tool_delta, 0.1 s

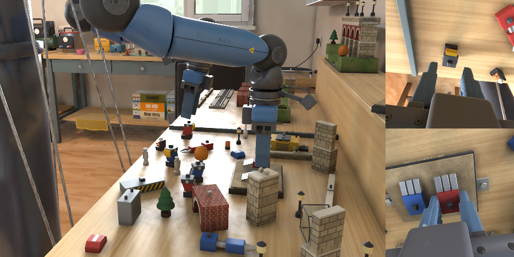R 150 295 761, 0 100 -1, 20 1 98, 29. L -11 259 1029, -20 98 6, -30 0 -96, 37. Base. Camera 1138, 0 29 96, 100 0 0

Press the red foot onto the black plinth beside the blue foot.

R500500507500500500471 L500500500 B500500500
